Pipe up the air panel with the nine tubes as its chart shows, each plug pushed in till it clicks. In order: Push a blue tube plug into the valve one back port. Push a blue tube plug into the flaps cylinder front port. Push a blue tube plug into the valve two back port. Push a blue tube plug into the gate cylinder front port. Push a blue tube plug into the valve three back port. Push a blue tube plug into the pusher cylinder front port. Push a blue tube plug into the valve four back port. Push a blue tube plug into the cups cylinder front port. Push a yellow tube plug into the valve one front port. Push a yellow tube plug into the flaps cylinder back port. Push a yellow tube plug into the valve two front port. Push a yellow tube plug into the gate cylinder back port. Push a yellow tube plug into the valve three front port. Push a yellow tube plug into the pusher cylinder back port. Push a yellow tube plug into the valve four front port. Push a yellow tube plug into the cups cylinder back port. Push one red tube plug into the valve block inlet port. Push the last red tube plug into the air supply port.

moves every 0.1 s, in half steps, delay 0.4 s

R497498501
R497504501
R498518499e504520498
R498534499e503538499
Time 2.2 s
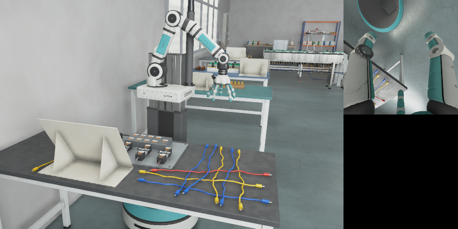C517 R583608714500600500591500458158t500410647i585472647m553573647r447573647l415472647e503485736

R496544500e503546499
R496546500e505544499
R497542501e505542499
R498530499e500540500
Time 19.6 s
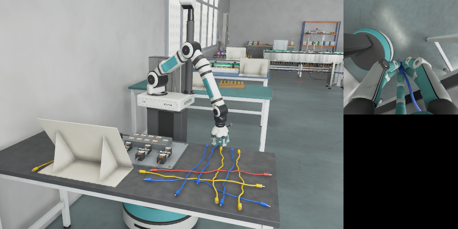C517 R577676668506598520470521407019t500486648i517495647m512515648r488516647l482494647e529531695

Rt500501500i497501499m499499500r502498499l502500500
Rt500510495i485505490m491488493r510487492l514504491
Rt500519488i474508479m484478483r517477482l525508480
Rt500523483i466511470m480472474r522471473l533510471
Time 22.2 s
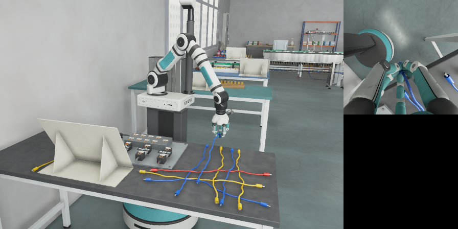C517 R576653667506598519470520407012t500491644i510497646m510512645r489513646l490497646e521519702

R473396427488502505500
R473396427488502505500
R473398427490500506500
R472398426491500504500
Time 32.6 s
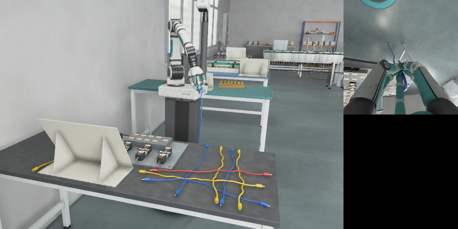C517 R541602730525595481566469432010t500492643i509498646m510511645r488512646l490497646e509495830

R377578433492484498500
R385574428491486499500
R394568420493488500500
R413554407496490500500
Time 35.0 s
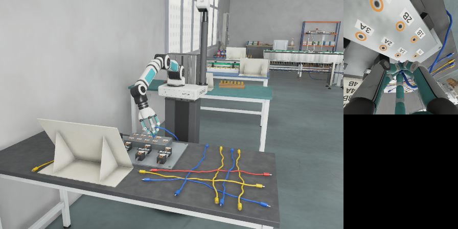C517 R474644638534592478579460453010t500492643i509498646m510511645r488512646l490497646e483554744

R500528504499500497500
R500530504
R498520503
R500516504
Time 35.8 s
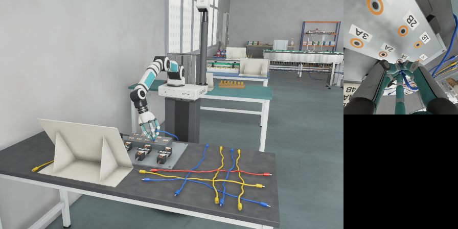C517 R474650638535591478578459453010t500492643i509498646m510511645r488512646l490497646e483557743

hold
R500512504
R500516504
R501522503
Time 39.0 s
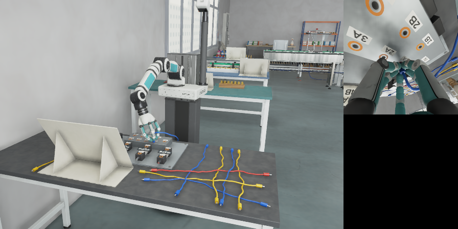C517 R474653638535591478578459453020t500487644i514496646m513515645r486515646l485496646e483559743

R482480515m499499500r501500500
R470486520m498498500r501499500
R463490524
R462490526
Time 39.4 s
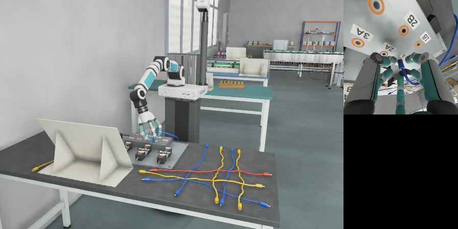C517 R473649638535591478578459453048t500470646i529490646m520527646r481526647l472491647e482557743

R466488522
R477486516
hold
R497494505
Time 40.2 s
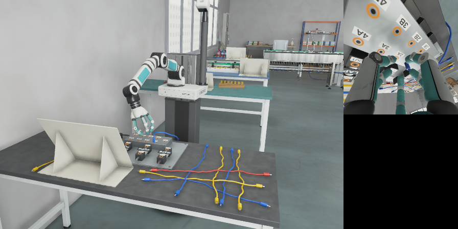C517 R463645645535591478578459453045t500470647i529490646m518525646r482525647l471491647e478552747

R495488513t500502500i498501500m499498500r501498500l502500500
R488468532t500504499i495502499m498496499r503496499l506502498
R488456556t500501500i499500500m500500501r501499500l502500500
R497462577t500502499i498501499m499498499r502498499l503501499
R507478595t500499501i501500501m500500501r500500501l498499501
R520498604
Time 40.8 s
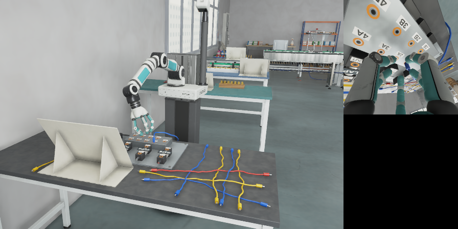C517 R462643646535591478578459453043t500471646i528491646m517524646r482524647l472491647e478547749

R530510612
R531516618
R532516620
R533516619
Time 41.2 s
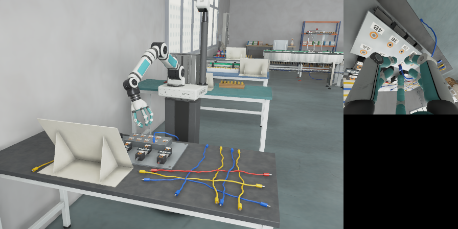C517 R462637664535591477578459453040t500472646i527492646m517523646r484523647l474491646e480528761

R534516617
R532516616
R527514601
R520510577
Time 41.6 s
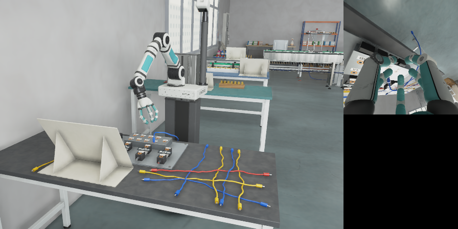C517 R469640686535591477578459453041t500471647i527491647m517523647r483523647l473491647e483518770

R511506548
R506502522
hold
hold
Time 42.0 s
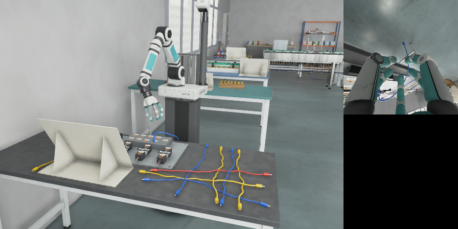C517 R476644710535591477578459453041t500471647i527491647m517523647r483523647l473491647e486509782

R499498502
hold
hold
R501496503
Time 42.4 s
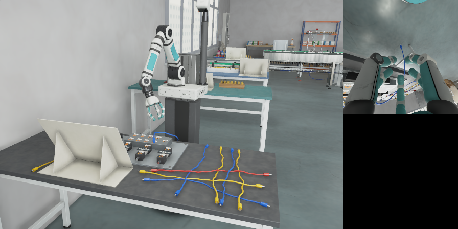C517 R478645716535591478578459453041t500471647i527491647m517523647r483523647l473491647e487507784

hold
R500498504
hold
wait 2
B494505500
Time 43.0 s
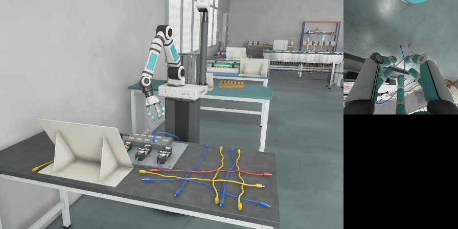C517 R478645716535591478578459453041t500471647i527491647m517523647r483523647l473491647e487507784

B486513500
B480519500
B482517501
hold
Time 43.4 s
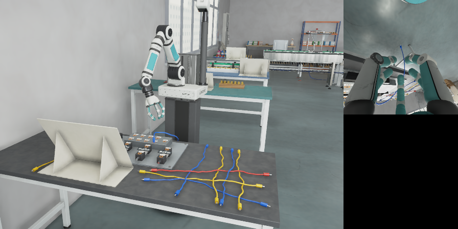C517 R478645717535591478578459453041t500471647i527491647m517523647r483523647l473491647e487507785

hold
hold
hold
hold
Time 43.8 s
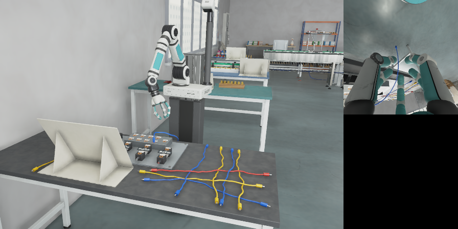C517 R489644721534591478579459454041t500471647i527491647m517523647r483523647l473491647e497507788

hold
hold
hold
R504524498498502496500
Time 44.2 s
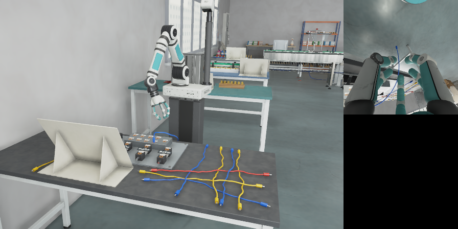C517 R487645720535591478578459453041t500471647i527491647m517523647r483523647l473491647e496507788

R508554491495504493500
R512582484493506492500
R516600481493508489500
R518610481491508488500
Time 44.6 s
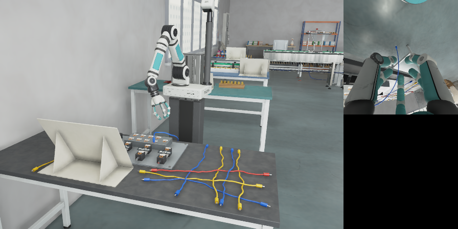C517 R487647720536591477578458453041t500471647i527491647m517523647r483523647l473491647e495508787

R517612480489508487500
R516610481489508487500
R516604481491508488500
R514582485493508492500
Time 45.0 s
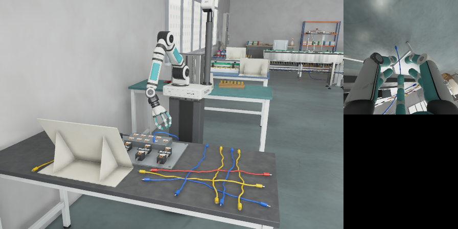C517 R490665716541587472572450452041t500471647i527491647m517523647r483523647l473491647e489517776

R511556490494506494500
R505528496
hold
hold
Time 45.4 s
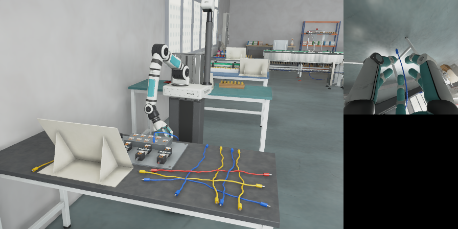C517 R495690711548580464564440451041t500471647i527491647m517523647r483523647l473491647e480542759

hold
R506520482501500498500
R515542462502500497500
R520560449503500495500
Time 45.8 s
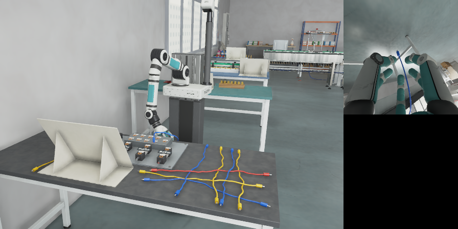C517 R495694710548579462562439451041t500471647i527491647m517523647r483523647l473491647e479546758

R525568441502500497500
R534566439502500497500
R542558444
R543544453500502500500
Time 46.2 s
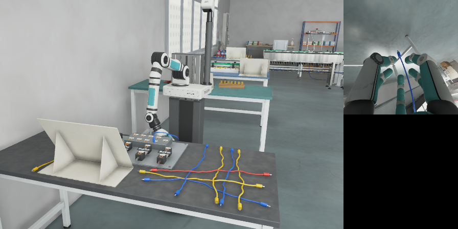C517 R498702702550579464561438451041t500471647i527491647m517523647r483523647l473491647e480556752

R538530467500502500500
R522514483
hold
R500496500
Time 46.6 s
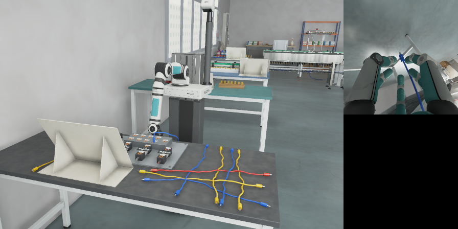C517 R507716690551578465560438449041t500471647i527491647m517523647r483523647l473491647e487571745

hold
hold
hold
R511510493504500505500
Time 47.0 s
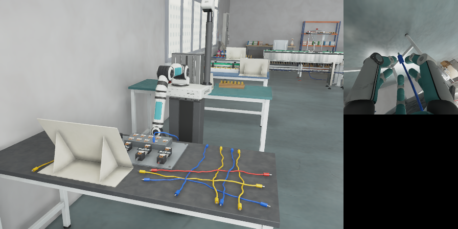C517 R509718687551578465560438449041t500471647i527491647m517523647r483523647l473491647e489573744

R521522484509500508500
R523528484508500507500
R520530489
R517528491502500501500
R514524492
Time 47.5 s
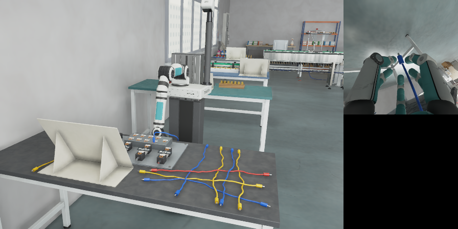C517 R512720685549581468561441447041t500471647i527491647m517523647r483523647l473491647e493575743

R509514496
hold
hold
hold
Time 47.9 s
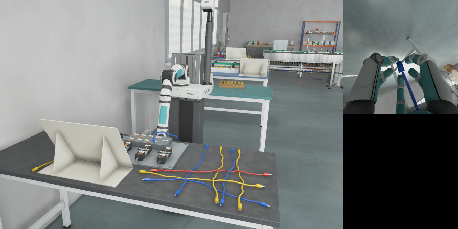C517 R516726683548582469562444446041t500471647i527491647m517523647r483523647l473491647e496580742

R495490504
R492486507
R494488506
hold
hold
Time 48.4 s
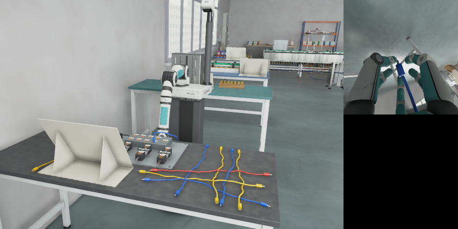C517 R516728683548582469562444446041t500471647i527491647m517523647r483523647l473491647e497583741

hold
R499498502t500505500i496501500m497497500r503496500l504501500
Rt500506500i494502500m497495500r504495500l505502500
Rt500506500m497495500r504495500l505502500
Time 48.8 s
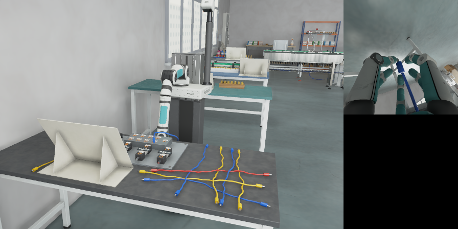C517 R515726683548582469562444446041t500471647i527491647m517523647r483523647l473491647e496580742

Rt500506499i494502499m496495499r504494499l506502499
Rt500506499i494502499m496495499r504494499l506502499
Rt500505500i495502500m496496500l505502500
Rt500504500i496501500m497496500r503496500l504501500
Rt500504500i495501500m497496500r503496500l504501500
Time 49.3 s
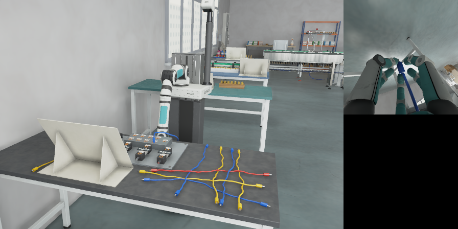C517 R515726683548582469562444446029t500477647i522493647m514518647r487518647l477493647e496581742

Rt500505500i495501500m497495500r503496500l505502500
Rt500500499i495502500m500500499r501499500l505502500
Rt500499499i500500499l505502500
Ri500500499l505502500
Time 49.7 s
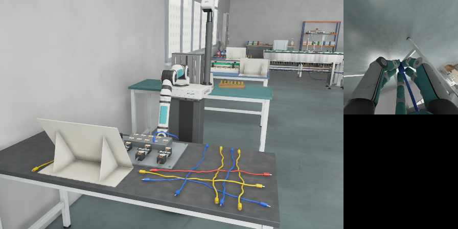C517 R515726683548582469562444446017t500483647i517495647m510514647r491513647l483494647e496581742

Rt500505498i491503495m495493496r506493495l507502496
Rt500515493i478507487m487482488r514482486l519506487
Rt500522486i467511475m480473477r520473475l529509475
Rt500517489i472509480m484478482r516478481l524508480
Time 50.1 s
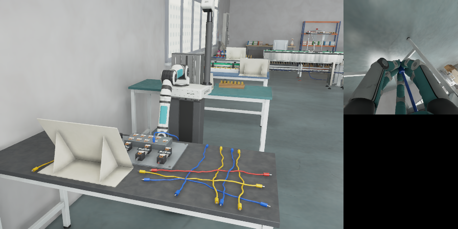C517 R515726683548582469562444446016t500484646i514495648m510513647r491512648l487496647e496581742

Rt500515490i474509482m485481484r515480483l522508482
Rt500515491l522508483
hold
Ri474508482r516481484
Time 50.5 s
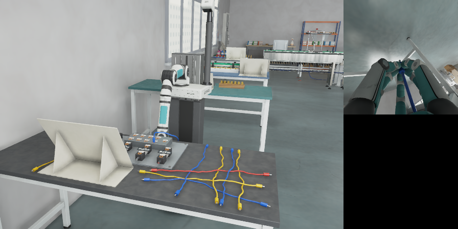C517 R515726683548582469562444446009t500488645i513496646m508511645r493509646l490496646e496581742

hold
hold
hold
hold
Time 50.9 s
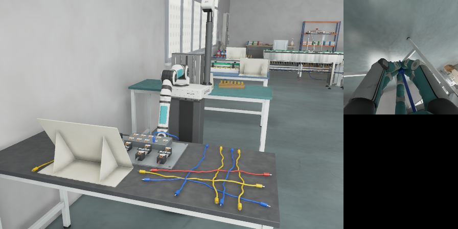C517 R515726683548582469562444446010t500487645i513496647m508511645r492509646l489496646e496581742

hold
Rm486480484l521508484
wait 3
R503470518
R509440536
R515412550t500517489i472508480m484479483r517480482l522509483
R518396561t500519487i469509476m483477480r519478479l525510480
R509380563503502502500t500521486i467510473m481475477r520476476l528511477
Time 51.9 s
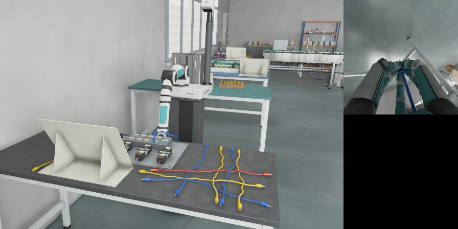C517 R516724685548582469562444446010t500487645i513496647m508511645r492509646l489496646e496578742

R496374558507508504500t500522484i466511471m480474474r521475474l529511475
R475372543511516509500
R456374532515520514500
R450384522517522515500
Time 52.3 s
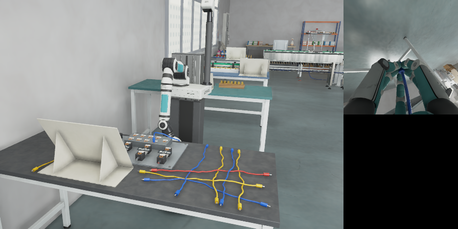C517 R518702697546583469562445445009t500488645i513496647m508511646r492509646l489496646e497553747

R449398516514522515500
R450404515513522514500
R447400511512518516500
R444394509512514516500
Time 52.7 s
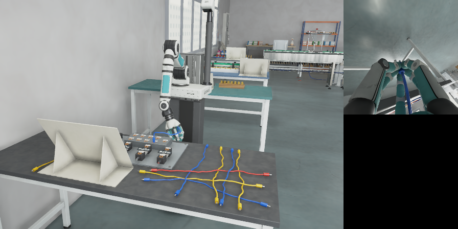C517 R510675704534589471558456431009t500488645i513496646m508511645r492509646l489497646e500526762

R436388507512506516500
R423378501509492517500
R412372495509474517500t499521485i466510471m481473474l528511476
R407370490508458514500
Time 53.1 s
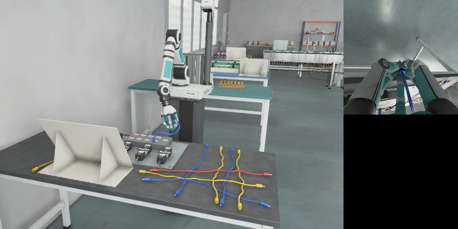C517 R499654707520595475552468421009t500488645i513496646m508511645r492509646l489497646e504511778

R407374485508448510500
R410380484509446508500
R420396486508452507500
R441420491505464503500
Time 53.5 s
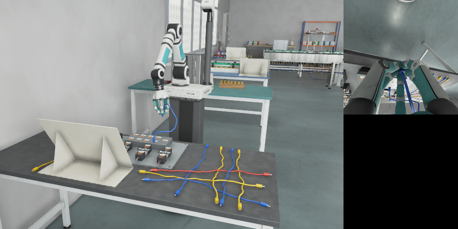C517 R481627706513598484568479430009t500488645i512496646m508511645r492509646l489497646e504504791

R461448496503476502500i467511472r520473473l530510474
R482476499
R495492501t500519487i469510475m482475477r519475476l528509477
R499498502t500514491i475508482m486480484r515481483l522507484
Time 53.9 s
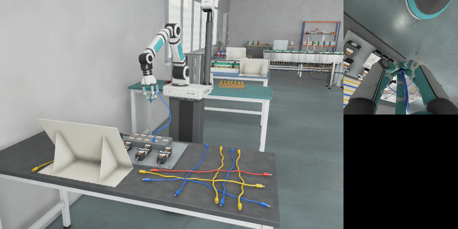C517 R465605703513599493589485457009t500488645i512496646m508511645r492509646l489497646e500504792

hold
hold
Rt500515491
B504503500
B511508500
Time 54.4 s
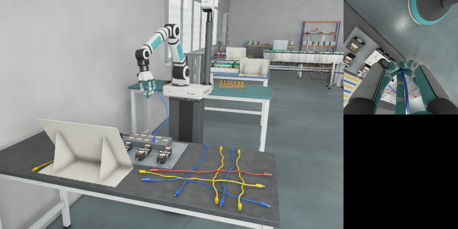C517 R463602703513599495591486461009t500488645i513496647m508511646r492509646l489496646e500505791

B519514500
B526520500
B533525500
B539530500
B543533499
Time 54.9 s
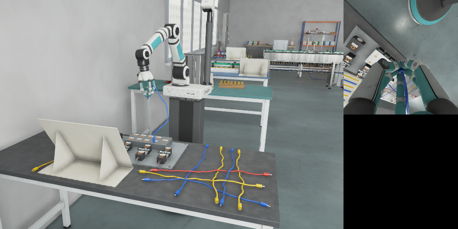C517 R463602701513599494591486461009t500487645i513496647m508511646r492509646l489496646e500505788

B547536499
B550537500
B551538500
B550538500
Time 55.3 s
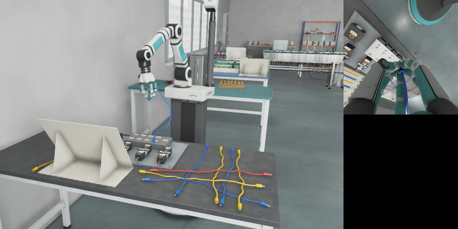C517 R467602684513599494591486461009t500487645i513496647m508511646r492509646l489496646e504505771

B548537499
B545534499
B541531500
B536527500
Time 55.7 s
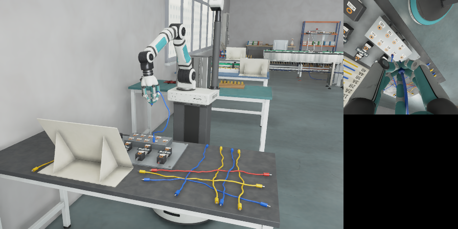C517 R473602653513599495591486461009t500487645i513496647m508511646r492509646l489496646e511505738

B530523500
B522517500
B514511500
B506505500
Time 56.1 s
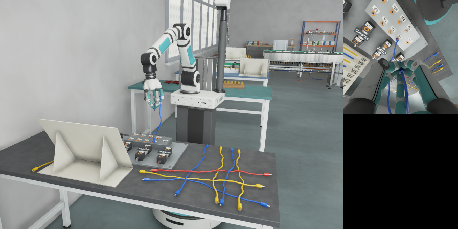C517 R478602630513599495591486461009t500487645i513496647m508511646r492509646l489496646e516505716

hold
hold
hold
hold
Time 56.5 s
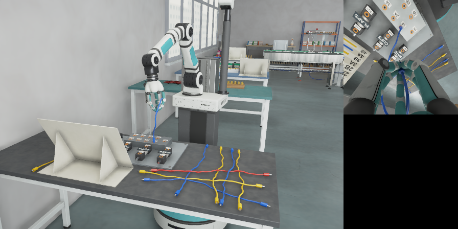C517 R481602619513599495591486460009t500487645i513496647m508511646r492509646l489496646e518504708

R468498507498496496500
R433498519498492492500
R399500527495490488500
R380500527494486487500
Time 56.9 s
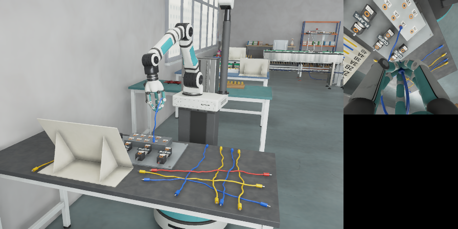C517 R481602620513599495591486460009t500487645i513496647m508511646r492509646l489496646e518505707

R373502530495484485500
R378512531494486487500t500516490i473509481m485479483r516479482l524508482
R397540526493490489500
R424568518493492492500t500515490i475508482m486480484r516481483l522508483
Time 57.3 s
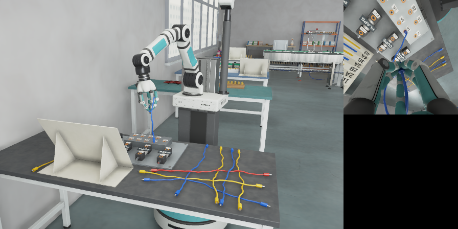C517 R464602623520598493592479467009t500487645i513496647m508511646r492509646l489496646e507509705

R459588511498494496500t500518489i472509479m484478481r517478480l525509481
R488592505t500520487i469510476m482476478r519476477l528510478
R501586503t500522485i466511472m480474475r521474474l530511474
R503580502
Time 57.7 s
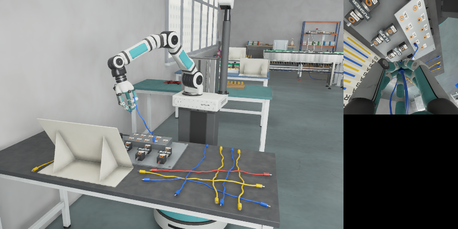C517 R440608629531595491592468477009t500487645i513496647m508511646r492509646l489496646e491521701

R501572503
R501562503t500516490i473509480m484479482r517479481l524508482
R501552503t500515491i475508482m486480484r515481483l522508484
R502544501
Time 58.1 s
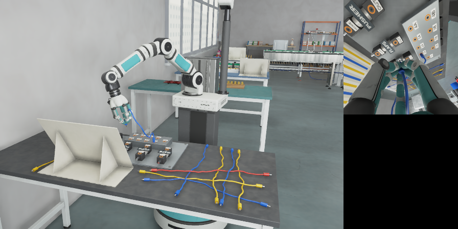C517 R437628629532594491592467479009t500488645i513496647m508511646r492509646l490496646e486528697

R502524501
R502506501
hold
hold
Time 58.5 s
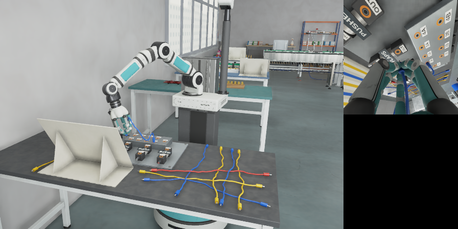C517 R437642630532594491592467479009t500488645i513496647m508511646r492509646l489496646e483533695

hold
hold
R503498502
hold
